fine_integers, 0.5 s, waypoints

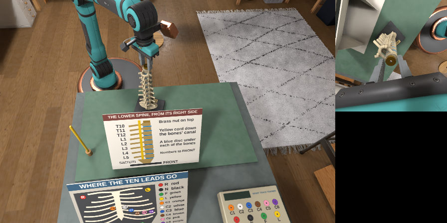R 204 592 361, 0 1 -100, -10 -99 -1, 33. Base. Camera 672 1024 989, -45 -29 -84, -60 80 4
20441,59225,36139,-31305,1564,34,3326,0,0,0

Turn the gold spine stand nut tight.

20437,59236,36096,-30499,-7429,18,3326,6,12,-1
